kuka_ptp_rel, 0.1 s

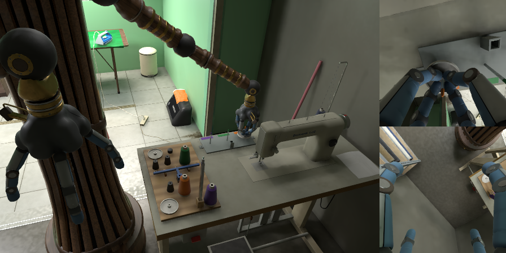R joints 24 85 -83 96 85 -97 -18, 678 -2 553, 0 0 -100, 0 100 0, 195, tips 0 -110 179, 109 0 179, 0 109 179, -109 0 179. L joints -73 -52 89 44 63 -62 59, 197 905 54, 1 0 -100, 42 -91 0, 9, tips 0 15 178, 15 0 179, 0 -14 179, -14 0 178. Torso joints 660. Base. Camera 1165 37 1010, -71 37 -60, 45 89 3

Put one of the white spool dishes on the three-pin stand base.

R: PTP_REL {A1 0.06, A2 0.00, A3 0.01, A4 0.11, A5 0.00, A6 0.00, A7 0.05}
L: PTP_REL {A1 -1.19, A2 0.22, A3 0.52, A4 -2.12, A5 0.63, A6 0.83, A7 -1.10}
L: GRIP(0.0)
